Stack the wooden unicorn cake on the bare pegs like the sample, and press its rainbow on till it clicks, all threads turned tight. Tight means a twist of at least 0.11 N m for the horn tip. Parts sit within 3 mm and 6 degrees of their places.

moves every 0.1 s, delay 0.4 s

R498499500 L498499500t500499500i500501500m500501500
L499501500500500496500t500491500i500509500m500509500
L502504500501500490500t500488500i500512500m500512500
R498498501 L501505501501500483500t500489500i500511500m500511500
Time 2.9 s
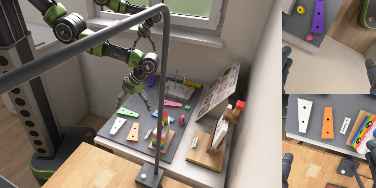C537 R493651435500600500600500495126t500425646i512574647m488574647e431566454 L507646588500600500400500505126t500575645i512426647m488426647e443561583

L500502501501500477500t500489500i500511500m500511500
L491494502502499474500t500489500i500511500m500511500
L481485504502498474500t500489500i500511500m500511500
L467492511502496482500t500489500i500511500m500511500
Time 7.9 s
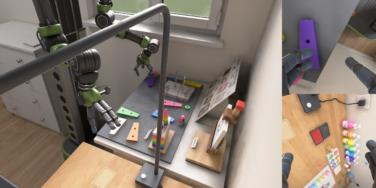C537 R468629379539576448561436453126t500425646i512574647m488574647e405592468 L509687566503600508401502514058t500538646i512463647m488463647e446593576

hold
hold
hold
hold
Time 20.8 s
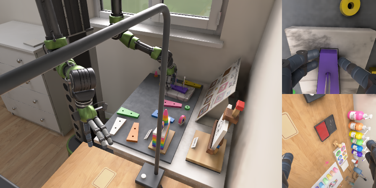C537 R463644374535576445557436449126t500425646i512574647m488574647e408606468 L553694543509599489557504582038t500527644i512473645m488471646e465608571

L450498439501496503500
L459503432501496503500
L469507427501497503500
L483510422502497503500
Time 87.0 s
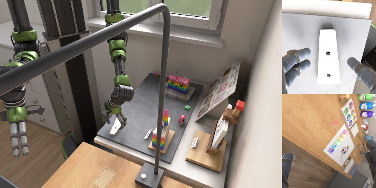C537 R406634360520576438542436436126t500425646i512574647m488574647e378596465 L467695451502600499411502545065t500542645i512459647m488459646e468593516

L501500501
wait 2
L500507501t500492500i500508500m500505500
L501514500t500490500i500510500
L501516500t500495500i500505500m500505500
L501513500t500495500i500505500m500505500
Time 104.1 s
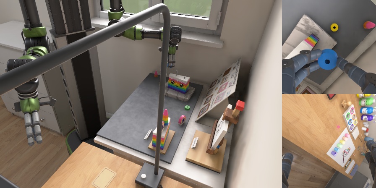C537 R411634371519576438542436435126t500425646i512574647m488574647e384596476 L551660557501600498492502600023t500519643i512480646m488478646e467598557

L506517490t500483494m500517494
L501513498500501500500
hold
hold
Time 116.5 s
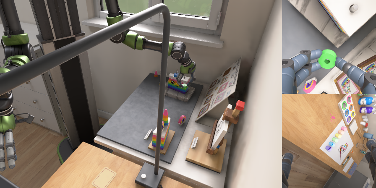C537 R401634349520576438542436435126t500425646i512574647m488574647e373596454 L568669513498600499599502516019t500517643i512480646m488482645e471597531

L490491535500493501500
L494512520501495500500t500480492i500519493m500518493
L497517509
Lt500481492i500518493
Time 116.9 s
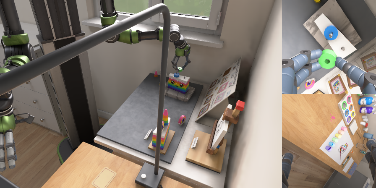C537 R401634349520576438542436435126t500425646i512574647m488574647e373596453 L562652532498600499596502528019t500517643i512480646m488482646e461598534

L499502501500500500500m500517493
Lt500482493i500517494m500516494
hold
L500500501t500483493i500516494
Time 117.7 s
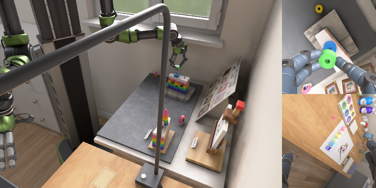C537 R401634349520576438542436435126t500425646i512574647m488574647e373596453 L560655539498600499594502533020t500518644i512480646m488482646e458598534

L499510501
L499509501
L499507501
L499506501i500515495m500514495
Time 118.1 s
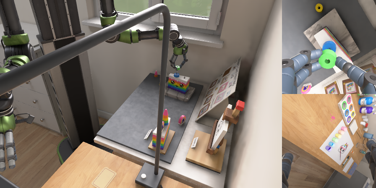C537 R401634349519576438542436435126t500425646i512574647m488574647e373596453 L561657539496600498594505533020t500518644i512480646m488482646e460598534

hold
hold
hold
L499507500
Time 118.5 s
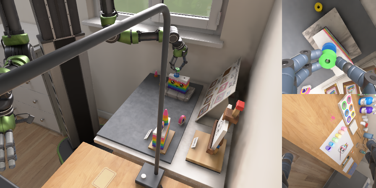C537 R401634349520576438542436435126t500425646i512574647m488574647e373596453 L561660540496600498594505533020t500518644i512480646m488482645e460598534

L499514500t500484494
L499516500
L500512501500500500500i500514495
L499507501
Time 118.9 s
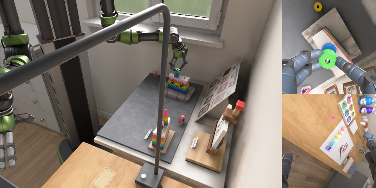C537 R401634349519576438542436435126t500425646i512574647m488574647e373596453 L561661540496600498594505533020t500518644i512480646m488482646e460598534

hold
hold
L499501501t500488496i500511497m500510497
Lt500496499i500504499m500504499
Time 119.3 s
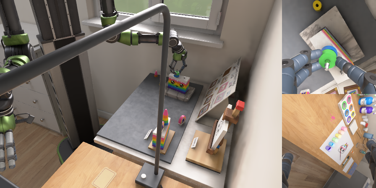C537 R401634349520576438542436435126t500425646i512574647m488574647e373596453 L561666539496600498594505533020t500518644i512480646m488482646e461598534

Lt500501500i500499500m500499500
Lt500502500i500498500m500498500
L499500501t500503500i500497500m500497500
L499497501t500504500i500496500m500496500
L494485505500497500500t500513501i500488500m500487500
L487477512500494500500i500490500
L472491524500489499500
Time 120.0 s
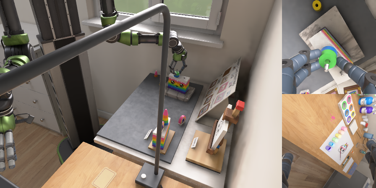C537 R401634349520576438542436435126t500425646i512574647m488574647e373596453 L561667539496600498594505533024t500520644i512478646m488480646e461598534

L459516534501484499500m500496500
L453539538501481499500t500502500
L456550537501481499500
L466556529501482500500
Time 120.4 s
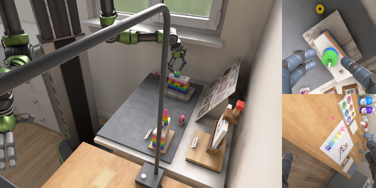C537 R401634349519576438542436435126t500425646i512574647m488574647e373596453 L558662542496600498593505538046t500531645i512468646m488469646e459598534

L477557520501484500500
L488551511501488500500
L494541505501492499500
L497525502
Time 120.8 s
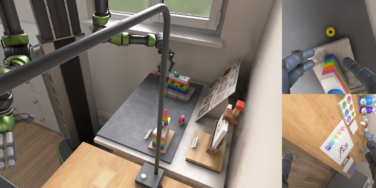C537 R401634349520576438542436435126t500425646i512574647m488574647e373596453 L542675555498600497582503558050t500534645i512466646m488467646e448598532

L498511501501498500500i500500501
L499502501
hold
hold
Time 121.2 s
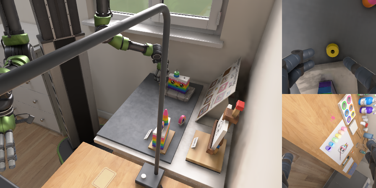C537 R401634349520576438542436435126t500425646i512574647m488574647e373596453 L538693559498600498572503569050t500534645i512466646m488467646e450598532

L502500504
L504500507500500499500
L503499507
L502499504
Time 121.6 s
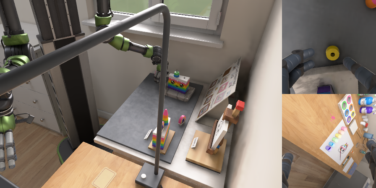C537 R401634349520576438542436435126t500425646i512574647m488574647e373596453 L538695559498600499572502570050t500534645i512466647m488467646e452598533

hold
hold
hold
L499507501t500492501i500509500m500508501
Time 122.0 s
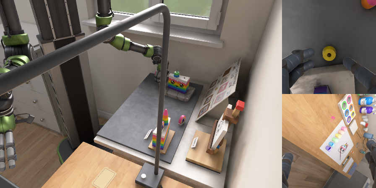C537 R401634349520576438542436435126t500425646i512574647m488574647e373596453 L539695561499600499572502570050t500534645i512466647m488467646e453598533

L499515501t500497500i500504499m500502500
L499517501499500501500t500485496i500512497m500511498
L499514501t500495500i500506500m500505500
L500508501500500500500
Li500499501m500500501
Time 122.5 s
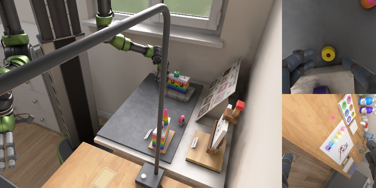C537 R401634349520576438542436435126t500425646i512574647m488574647e373596453 L539696561499600499572502570044t500531645i512470647m488469647e453598533

Lt500486496i500511497m500511497
Lt500475489i500520493m500520493
Lt500502501i500499501m500500501
Lt500509503i500494502
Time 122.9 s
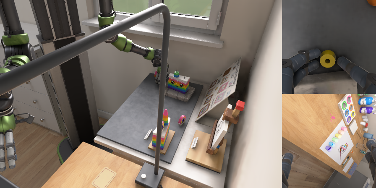C537 R401634349519576438542436435126t500425646i512574647m488574647e373596453 L539701561498600498572503570031t500524645i512477647m488475646e456598534

Lt500511504i500493502m500495502
Li500496501
L500501501i500499500m500499500
hold
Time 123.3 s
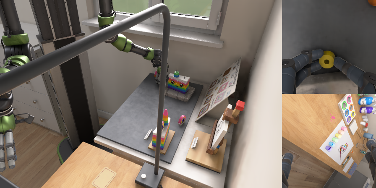C537 R401634349520576438542436435126t500425646i512574647m488574647e373596453 L539701561498600498572502570020t500518643i512481646m488480645e456598534

hold
Lt500497501i500505500m500505500
Lt500496500
Lt500496500i500505500m500505500
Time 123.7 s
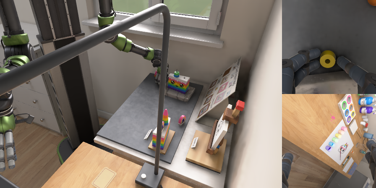C537 R401634349520576438542436435126t500425646i512574647m488574647e373596453 L539701561498600499572502570029t500523645i512476647m488476647e456598534

Lt500491497i500506498m500506498
Lt500482492i500513495m500513495
L498500500t500483494
L499495500t500486495
L500480500t500484494i500513496m500513496
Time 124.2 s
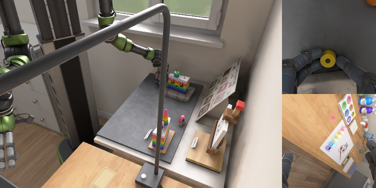C537 R401634349520576438542436435126t500425646i512574647m488574647e373596453 L539700561499600499572502570023t500521646i512481647m488481647e457598534

L501463499t500485494
L505446496t500486494i500512496m500512496
L509436490t500487495i500511496
L517431483t500489496i500510497m500510497
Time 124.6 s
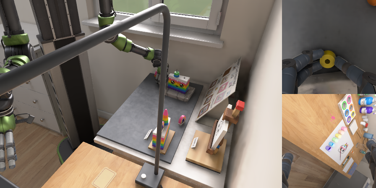C537 R401634349519576438542436435126t500425646i512574647m488574647e373596453 L539700561498600498572502570017t500517644i512483646m488483646e456598534

L524433476t500490497i500509497m500509497
L530437471t500491497i500508497
L534442467t500492497m500508497
L534450467i500507498m500507498
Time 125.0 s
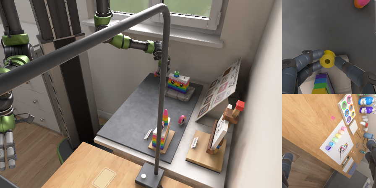C537 R401634349519576438542436435126t500425646i512574647m488574647e373596453 L541683559499600499572502570016t500516644i512483646m488483646e450598532

L531461469t500493498i500506498
L522486478
L513509487
L504516496m500506498
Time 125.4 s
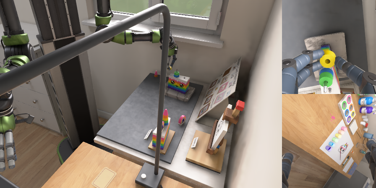C537 R401634349519576438542436435126t500425646i512574647m488574647e373596453 L551660549499600499572502570017t500517645i512483646m488483646e453598534

Lt500493498i500505498
L499502501m500505498
Lt500494498
hold
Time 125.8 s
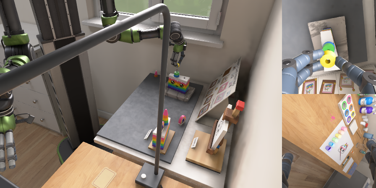C537 R401634349519576438542436435126t500425646i512574647m488574647e373596453 L560653540498600499572502570017t500518645i512483646m488483646e462598534

hold
L499500500498500499500t500493497m500506498
L499502500497500498500t500492497i500506498
L499505500497500498500
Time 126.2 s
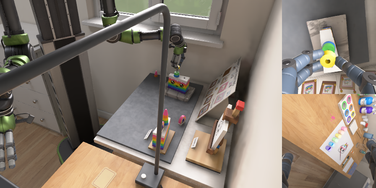C537 R401634349520576438542436435126t500425646i512574647m488574647e373596453 L560655540498600498572502570018t500518645i512483646m488483646e462598534

L499508501t500491497i500508498m500508498
L499509501m500508497
L499509501
L499508501
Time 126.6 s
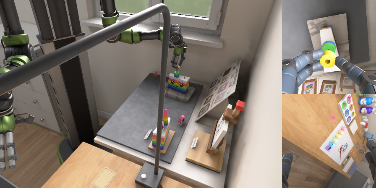C537 R401634349519576438542436435126t500425646i512574647m488574647e373596453 L560656540499600497572503570017t500517645i512483646m488483646e462598534

L500506501
hold
L499501500t500492498i500506498m500506498
L499500500t500493498
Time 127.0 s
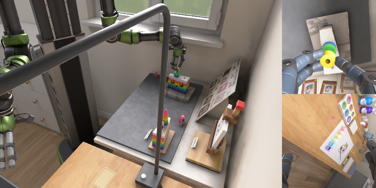C537 R401634349520576438542436435126t500425646i512574647m488574647e373596453 L560659540500600495572503570017t500517645i512483646m488483646e461598534

hold
Li500505498
Lt500494498m500505498
L499503501
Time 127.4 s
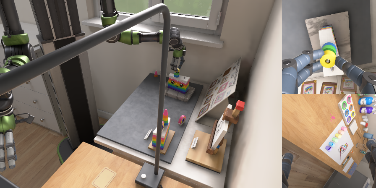C537 R401634349520576438542436435126t500425646i512574647m488574647e373596453 L560660540500600495572503570017t500517645i512483646m488483646e462598534

L499506501
L500506501
L500504501t500492497i500506498m500506498
hold
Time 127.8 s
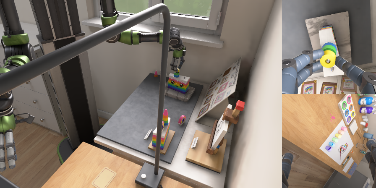C537 R401634349520576438542436435126t500425646i512574647m488574647e373596453 L560661540500600495572503570018t500518645i512483646m488483646e461598534

Lm500507498
Lt500492497i500507498
Lt500491497m500508498
hold
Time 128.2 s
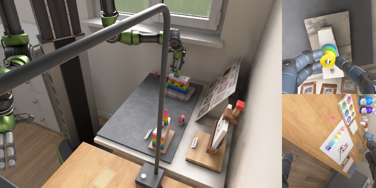C537 R401634349520576438542436435126t500425646i512574647m488574647e373596453 L560663540500600495572503570017t500517645i512483646m488483646e462598534

Lt500493498i500506498m500506498
L499501500t500498499i500502499m500502499
Lt500501500i500499500m500499500
Lt500502500i500498500m500498500
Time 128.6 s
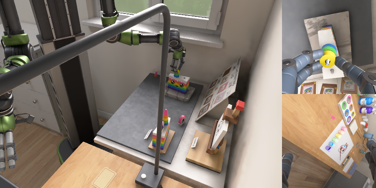C537 R401634349520576438542436435126t500425646i512574647m488574647e373596453 L560663540500600495572503570017t500517645i512483646m488483646e462598534

L499500501t500503500i500496500m500496500
L500499501t500504500i500495500m500495500
L500496501500498499500t500513500i500487500m500487500
L498489501499491492500i500489500m500490500
L496483501499481486500
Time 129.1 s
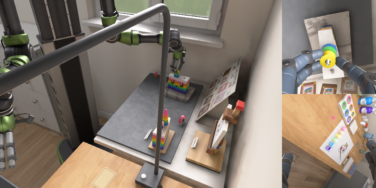C537 R401634349520576438542436435126t500425646i512574647m488574647e373596453 L560663540500600495572503570020t500519645i512482646m488482646e462598534

L494482502497466484500t500503500i500497500m500497500
L493484502494453486500
L492488504490446489500
L491490505488443491500
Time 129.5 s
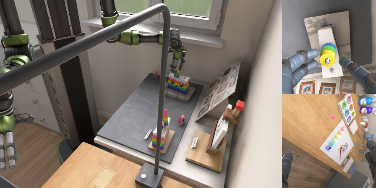C537 R401634349519576438542436435126t500425646i512574647m488574647e373596453 L560662540503600495569501572040t500529645i512472646m488472646e460598534

L490493506486443492500
L488495506485443493500
L486498507483444493500
L485499508482444493500
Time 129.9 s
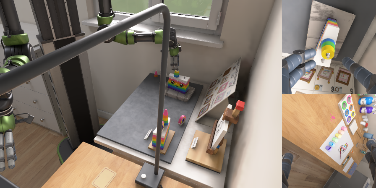C537 R401634349520576438542436435126t500425646i512574647m488574647e373596453 L558656540523597496524498597046t500532645i512469646m488469646e455598535

L484501508482445492500
L484502508481445492500
L484503508480445492500
L484503508478445493500
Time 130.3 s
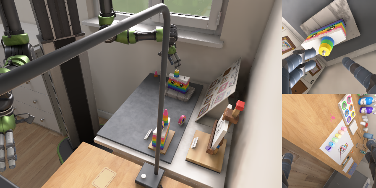C537 R401634349519576438542436435126t500425646i512574647m488574647e373596453 L555654542535594499455518588046t500532645i512469646m488469646e457598534

L484504508478446495500
L484505508477446496500
L484505508478446499500
L483505509477445501500
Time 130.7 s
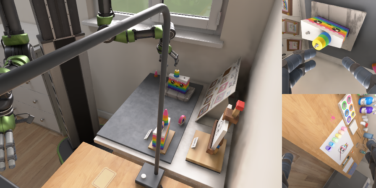C537 R401634349520576438542436435126t500425646i512574647m488574647e373596453 L549655545544590505414540533046t500532645i512469646m488469646e454598534

L484505510478445503500
L484506510479445504500
L484506511480445505500
L484507512481445506500
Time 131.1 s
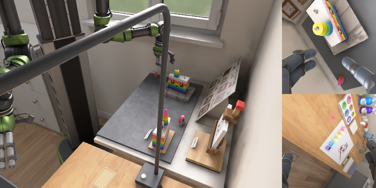C537 R401634349520576438542436435126t500425646i512574647m488574647e373596453 L544656548543590510419544461046t500532645i512469646m488469646e449598532

L484508514482444507500
L484509515484444507500
L486510517486444508500
L487511519487444509500
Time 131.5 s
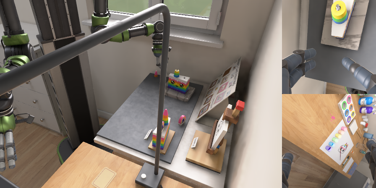C537 R401634349520576438542436435126t500425646i512574647m488574647e373596453 L538659551531594512465523409046t500532645i512469646m488469646e446597529

L488513521489443509500
L489515523491442508500
L492517527494442506500
L495519530496442503500
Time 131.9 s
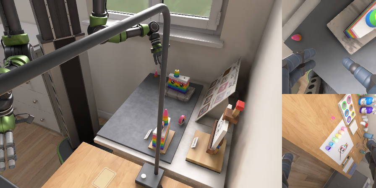C537 R401634349520576438542436435126t500425646i512574647m488574647e373596453 L532662556515599508533503406046t500532645i512469646m488469646e444597526

L499522535499441501500
L503526540501443500500
L507529546502450500500
L509531548502461499500
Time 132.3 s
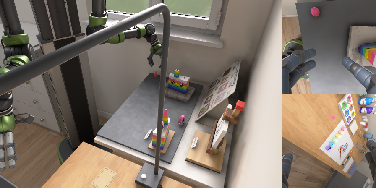C537 R401634349520576438542436435126t500425646i512574647m488574647e373596453 L528667564501600500587499451046t500532645i512469646m488469646e444596523

L508531540501475500500
L506529529501487500500
L503519516
hold
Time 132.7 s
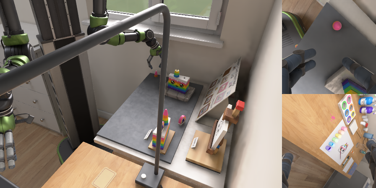C537 R401634349520576438542436435126t500425646i512574647m488574647e373596453 L529677578500600499598501520046t500532645i512469646m488469646e446597525

L499501502
hold
hold
hold
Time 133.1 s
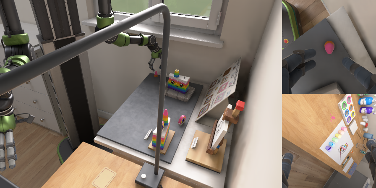C537 R401634349519576438542436436126t500425646i512574647m488574647e373596453 L531687589500600499591500542046t500532645i512469646m488469646e455598531

hold
L499510502t500492500i500508500m500508500
L499520502t500497500i500502500m500502500
L499528502t500486496i500511498m500511498
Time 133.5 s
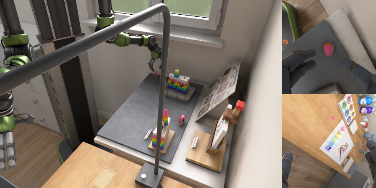C537 R401634349520576438542436435126t500425646i512574647m488574647e373596453 L531687590500600500591500542046t500532645i512469646m488469646e455598531

L500529502t500496500i500504500m500504500
L500524501t500497501
L500517501t500502502i500499501m500499501
L499509501t500488496i500510497m500510497
